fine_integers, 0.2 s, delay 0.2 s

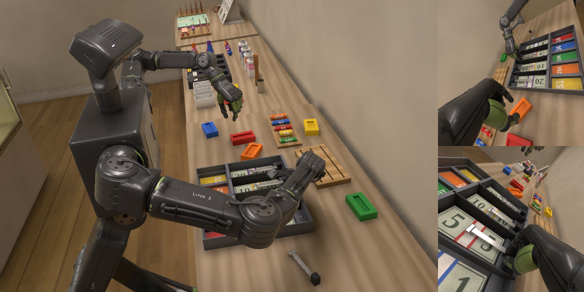R 497 11 33, -3 1 -100, 0 100 1, 4, tips 16 34 124, 16 60 125, 7 45 62, -10 43 56, -22 42 51. L 354 338 182, 0 -1 -100, -63 78 0, 14, tips 15 -26 124, 16 -68 125, 6 -43 74, -10 -41 66, -21 -39 60. Base. Camera 249 -911 847, 3 85 -53, 99 -12 -12
49690,1075,3263,57,-31068,-176,390,1592,3351,12363,1559,5984,12517,654,4497,6227,-991,4298,5624,-2183,4164,5124,35438,33838,18234,10435,-29584,91,1437,1513,-2605,12389,1557,-6761,12503,622,-4323,7391,-969,-4054,6579,-2111,-3948,5968,0,0,0

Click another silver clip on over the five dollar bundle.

49604,1020,4145,66,-31067,-157,0,1655,4331,12118,1737,4849,12144,650,4499,6218,-1003,4324,5626,-2177,4163,5040,35415,33824,18224,10440,-29588,82,1462,1508,-2592,12388,1547,-6736,12497,581,-4385,7398,-971,-4054,6577,-2090,-3949,5983,7,-23,-2
